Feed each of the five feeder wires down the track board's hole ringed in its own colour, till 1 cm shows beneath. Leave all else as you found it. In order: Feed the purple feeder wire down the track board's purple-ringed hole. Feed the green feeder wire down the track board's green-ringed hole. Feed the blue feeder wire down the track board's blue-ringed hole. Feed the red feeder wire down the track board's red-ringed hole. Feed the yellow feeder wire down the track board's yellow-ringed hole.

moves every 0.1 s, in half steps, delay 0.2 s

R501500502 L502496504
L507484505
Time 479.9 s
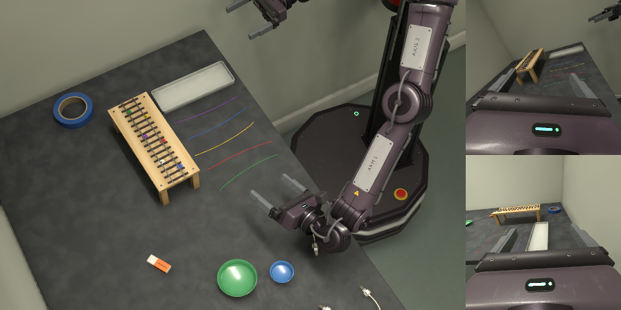C558 R494898608415508448448501585110e611844662 L510900478431507572568541561110e588834491

L513464509
L521442512
R504498503 L528428517
L527430518
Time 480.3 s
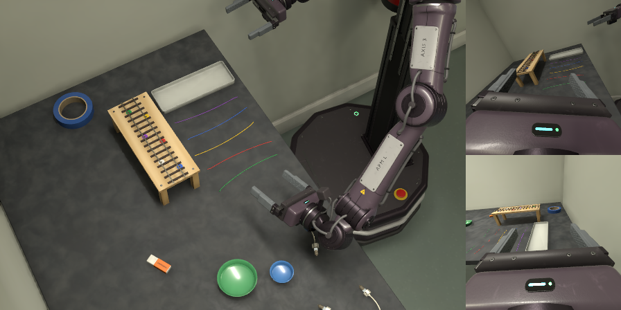C558 R493898608415508448448501585110e611844662 L512895479431507572568541561110e595830487

L519442515
L510464511
hold
hold
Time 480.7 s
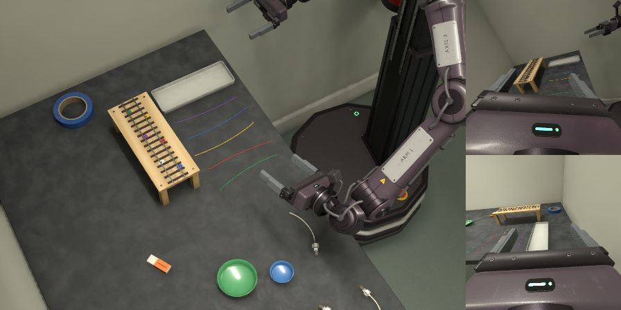C558 R494898608415508448447501585110e611844662 L517881481431507572568542561110e610818479

hold
L504496503
hold
B500501501
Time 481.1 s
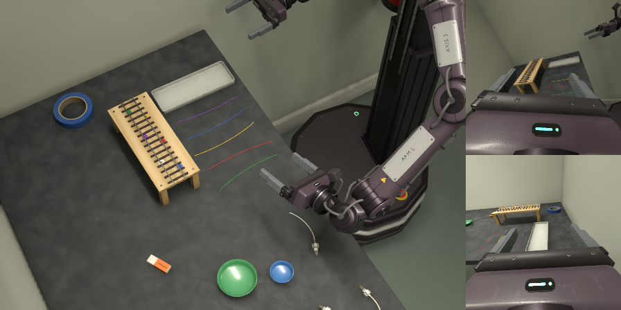C558 R494898608415508448448501585110e611844662 L517881481431507572568541561110e611817479

B501507507
B501517517
B502529528
B502538537
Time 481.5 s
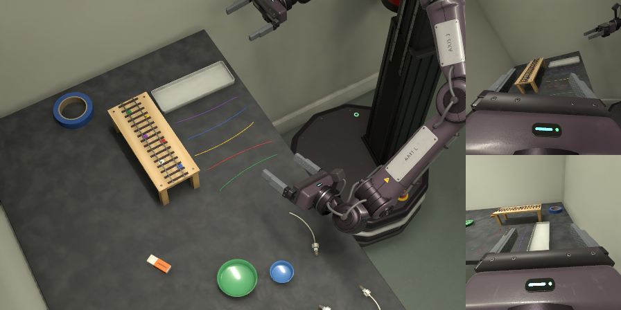C558 R494898606416508446446501584110e611844661 L519880479430507571567542562110e613817478

B503545544
B502548547
B502549548
B502546545
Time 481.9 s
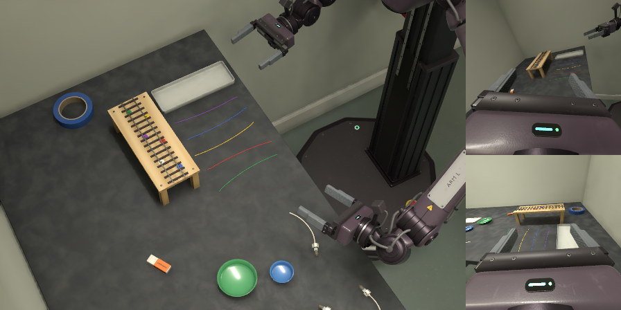C558 R500898575423508437437501577110e609844647 L540881453422507562559541569110e631817465

B502540540
B502532532
B502522522
B501510510
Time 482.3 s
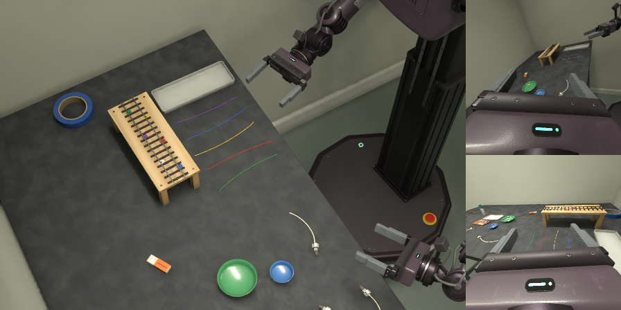C558 R512897544432508427427501568110e610844629 L567881428414507551549541577110e657816451

L495496507
hold
hold
hold
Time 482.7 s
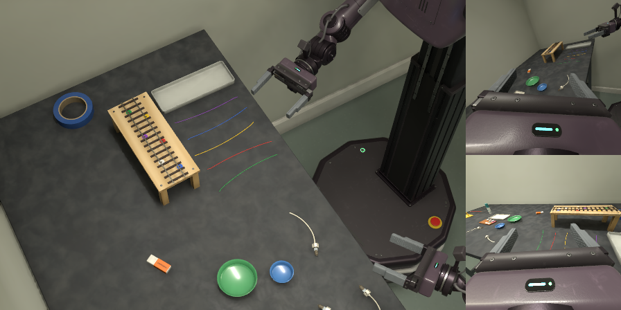C558 R514898538434508425425501566110e610844624 L573881423413507549547541578110e665816448

hold
hold
hold
hold
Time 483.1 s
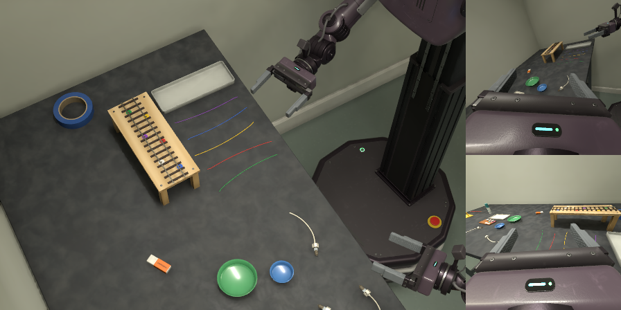C558 R514898538434508425425501566110e610844624 L573881423413507549547541578110e664817448

R491502509508500503460
R481506511520498508460
R472510516530494512460
R465512519541492516500
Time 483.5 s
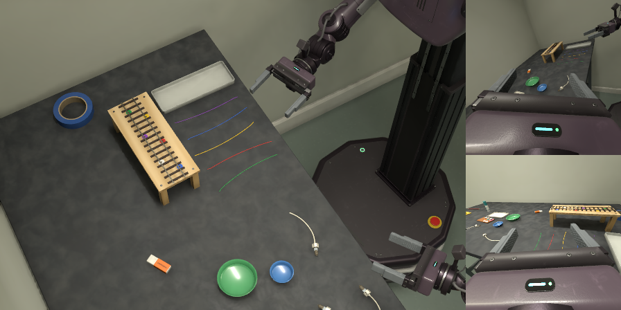C558 R513898539434511426425496566110e610844624 L573881423413507549547541578110e664817448

R458516523552490520500
R455520526557486521460
R454522529559484521460
R455520526558480519460
